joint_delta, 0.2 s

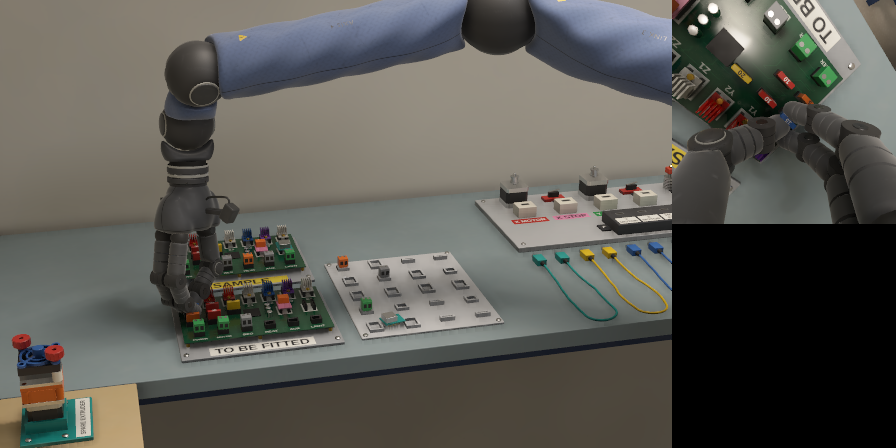R joints 104 0 -118 51 -70 39 57, 959 95 30, -10 19 -98, 7 98 19, 0, tips 0 -5 173, 15 8 176, -15 2 174. Torso joints 525. Base. Camera 5 1235 774, 48 -78 -39, -85 -52 -1

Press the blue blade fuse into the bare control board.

R492492494490505495500500t500526484i500476489m500483490 T499 B500500500
